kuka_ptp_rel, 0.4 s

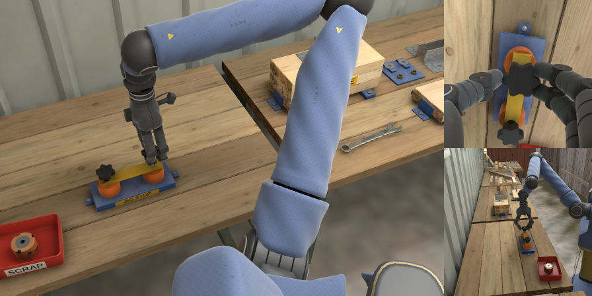R joints 16 133 -8 129 -69 38 -3, 427 -559 122, 0 0 -100, -65 76 0, 35, tips 0 -30 176, 15 28 178, -15 28 178. Torso joints 460. Base. Camera 63 290 1035, 14 -69 -71, -98 -20 0

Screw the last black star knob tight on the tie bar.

PTP_REL {A1 -0.18, A2 -0.68, A3 -0.38, A4 0.52, A5 0.28, A6 -1.04, A7 0.50}
GRIP(20.9)
